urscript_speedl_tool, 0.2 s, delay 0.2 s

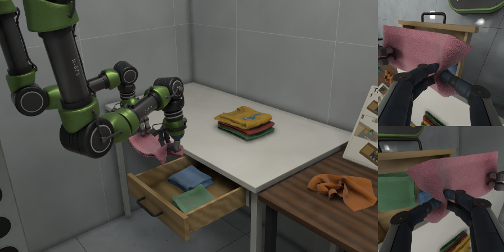R -102 573 1199, -25 85 46, -52 -53 68, 3, tips 0 -8 141, 12 12 145, -12 12 146. L -204 572 1331, 38 85 -36, -52 52 68, 1, tips 0 7 142, 12 -10 146, -12 -11 146. Base. Camera 1479, -2 38 92, 100 5 0

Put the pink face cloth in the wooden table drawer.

speedl(in_tool([0.000, 0.003, 0.001, 0.00, 0.00, 0.00]), a=5) # right
rq_move(255) # right
set_thumb([0.000, 0.000, 0.000]) # right
set_index([0.000, 0.000, 0.000]) # right
set_middle([0.000, 0.000, 0.000]) # right
speedl(in_tool([0.000, 0.003, -0.001, 0.00, 0.00, 0.00]), a=5) # left
rq_move(255) # left
set_thumb([0.000, 0.000, 0.000]) # left
set_index([0.000, 0.000, 0.000]) # left
set_middle([0.000, 0.000, 0.000]) # left
set_base([-0.003, -0.013, 0.00])
